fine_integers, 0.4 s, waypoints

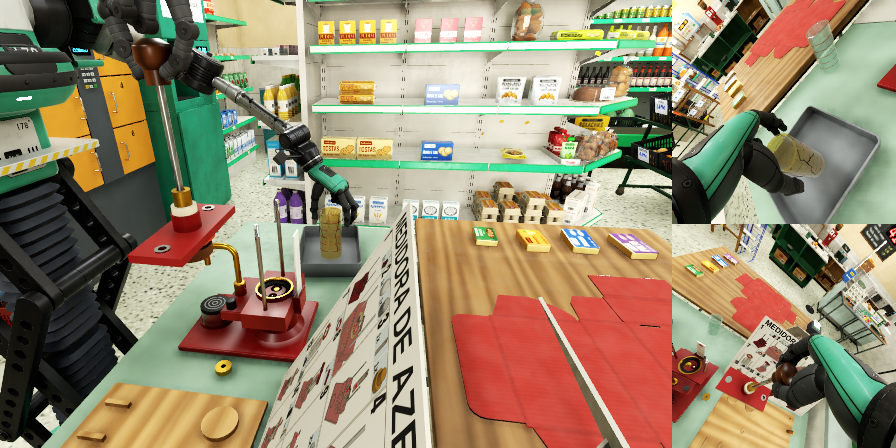R 448 -191 1247, 0 1 -100, 100 1 0, 19, tips 15 29 124, 23 62 125, 6 63 125, -10 43 56, -22 42 51. L 529 308 871, 0 0 -100, -96 26 0, 80, tips 15 2 124, 24 -94 125, 6 -94 125, -10 -41 62, -22 -40 55. Camera 691 -558 1255, -16 90 -41, 99 17 -1
44840,-19060,124669,-22072,-22292,-48,1889,1524,2856,12394,2316,6190,12470,649,6300,12488,-995,4304,5558,-2194,4204,5055,52902,30754,87145,-19064,24963,10,8042,1456,163,12438,2413,-9355,12535,614,-9404,12538,-1006,-4101,6204,-2194,-4004,5510

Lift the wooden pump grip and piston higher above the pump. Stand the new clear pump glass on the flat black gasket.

44761,-19033,124854,-22082,-22290,-55,470,1724,3856,12194,2220,5616,12287,623,5617,12192,-1008,4329,5551,-2123,4120,5095,52753,30658,88745,-18914,25058,17,8052,1462,116,12440,2409,-9402,12529,609,-9459,12535,-1005,-4132,6540,-2183,-3960,5751
